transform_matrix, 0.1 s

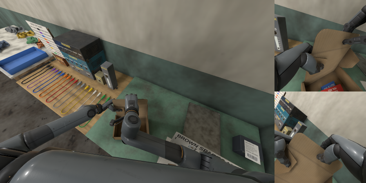R 435 90 1064, 48 6 -87, 87 12 49, 0, tips 17 42 122, 24 56 124, 6 56 125, -14 58 121. L 429 159 967, -6 -78 -62, -100 9 -2, 5, tips 16 -38 122, 25 -61 124, 6 -58 123, -13 -56 121. Base. Camera 123 9 1590, 60 7 -80, 12 -99 0
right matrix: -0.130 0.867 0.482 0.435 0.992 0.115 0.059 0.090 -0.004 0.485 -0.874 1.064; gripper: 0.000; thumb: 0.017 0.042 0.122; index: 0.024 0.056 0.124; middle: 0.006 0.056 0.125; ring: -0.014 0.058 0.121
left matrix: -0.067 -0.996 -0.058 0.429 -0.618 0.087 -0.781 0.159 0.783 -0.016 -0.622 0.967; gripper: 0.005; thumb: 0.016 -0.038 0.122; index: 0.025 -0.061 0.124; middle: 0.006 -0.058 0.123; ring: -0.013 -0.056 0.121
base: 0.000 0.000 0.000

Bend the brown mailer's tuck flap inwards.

right matrix: -0.129 0.725 0.676 0.429 0.992 0.093 0.090 0.089 0.002 0.682 -0.731 1.060; thumb: 0.020 0.065 0.111; index: 0.023 0.043 0.119; middle: 0.006 0.045 0.120; ring: -0.014 0.054 0.119
left matrix: -0.065 -0.996 -0.061 0.429 -0.621 0.088 -0.779 0.159 0.781 -0.013 -0.624 0.963; gripper: 0.000; thumb: 0.018 -0.059 0.114; index: 0.024 -0.046 0.118; middle: 0.006 -0.053 0.121; ring: -0.014 -0.057 0.121
